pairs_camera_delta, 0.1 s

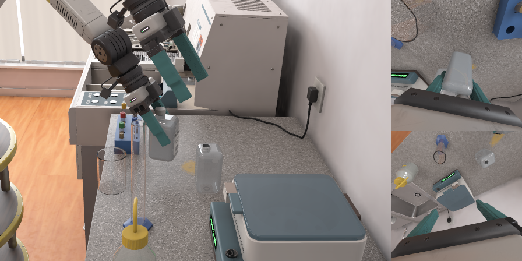R -7 -89 945, 51 83 23, 27 -40 88, 110. L -70 11 1280, 51 83 24, 24 -40 88, 59. Camera 672, 6 -90 -43

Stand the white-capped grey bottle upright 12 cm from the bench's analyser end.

R: position x=+0 y=+0 z=+0 rotation rx=+0.0 ry=+0.0 rz=+0.0 | L: position x=+7 y=-26 z=+49 rotation rx=+0.3 ry=-3.3 rz=-1.3 grip=-5
